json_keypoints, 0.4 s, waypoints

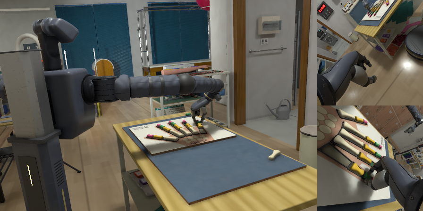R 508 -523 42, 18 5 -98, -30 96 0, 7, tips 16 31 124, 16 61 126, 7 45 63, -11 43 56, -22 42 51. L 520 410 163, 0 0 -100, -24 97 0, 20, tips 15 -23 125, 15 -71 126, 7 -44 74, -10 -41 66, -21 -39 60. Base. Camera -843 -725 463, 93 29 -23, 28 -96 -8
{"right": {"points": [486.9, -529.3, 159.5, 512.5, -535.7, 41.7, 504.5, -510.0, 41.6], "thumb": [15.5, 31.0, 124.3], "index": [16.3, 60.6, 126.0], "middle": [6.6, 45.1, 62.8], "ring": [-10.5, 42.8, 56.0], "little": [-22.0, 41.6, 50.5]}, "left": {"points": [519.9, 409.4, 282.5, 515.3, 428.9, 162.6, 525.0, 390.3, 162.5], "thumb": [14.7, -22.5, 124.5], "index": [15.1, -71.0, 126.0], "middle": [6.7, -43.6, 73.5], "ring": [-9.9, -40.5, 66.0], "little": [-21.1, -38.8, 59.8]}, "base": [0.0, 0.0, 0.000]}

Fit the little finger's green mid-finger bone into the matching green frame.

{"right": {"points": [487.2, -529.4, 173.4, 514.6, -541.9, 55.6, 502.8, -503.8, 55.5], "thumb": [15.5, 23.4, 124.3], "index": [15.3, 70.6, 125.8], "middle": [6.6, 46.1, 66.8], "ring": [-10.5, 42.8, 60.0], "little": [-21.0, 39.6, 55.5]}, "left": {"points": [520.2, 409.2, 282.5, 515.5, 428.6, 162.5, 525.2, 390.1, 162.5], "thumb": [14.9, -22.2, 124.5], "index": [14.3, -71.5, 125.8], "middle": [6.6, -43.2, 73.3], "ring": [-9.9, -40.2, 65.5], "little": [-20.9, -38.7, 59.7]}, "base": [0.0, 0.0, -0.001]}
